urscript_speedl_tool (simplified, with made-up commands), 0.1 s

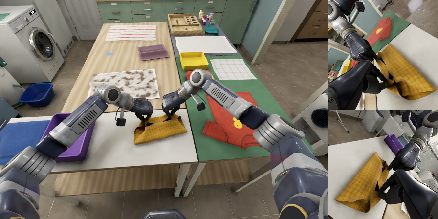R 28 568 449, -3 99 14, -97 0 -23, 0, tips 13 39 125, 17 52 126, 7 45 63, -10 43 56, -22 42 51. L -90 568 421, -4 99 15, -97 0 -24, 0, tips 15 -39 125, 16 -53 126, 6 -45 63, -10 -43 56, -22 -42 51. Base. Camera 620, 0 76 65, 100 0 0

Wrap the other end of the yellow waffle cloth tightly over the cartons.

right: speedl(in_tool([-0.001, 0.001, -0.011, 0.00, 0.00, 0.00]), a=5)
right: rq_move(255)
right: set_thumb([0.000, 0.000, 0.000])
right: set_index([0.000, 0.000, 0.000])
right: set_middle([0.000, 0.000, 0.000])
right: set_ring([0.000, 0.000, 0.000])
right: set_little([0.000, 0.000, 0.000])
left: speedl(in_tool([0.000, 0.001, -0.012, 0.00, 0.00, 0.00]), a=5)
left: rq_move(255)
left: set_thumb([0.000, 0.000, 0.000])
left: set_index([0.000, 0.000, 0.000])
left: set_middle([0.000, 0.000, 0.000])
left: set_ring([0.000, 0.000, 0.000])
left: set_little([0.000, 0.000, 0.000])
set_base([0.000, 0.000, 0.00])
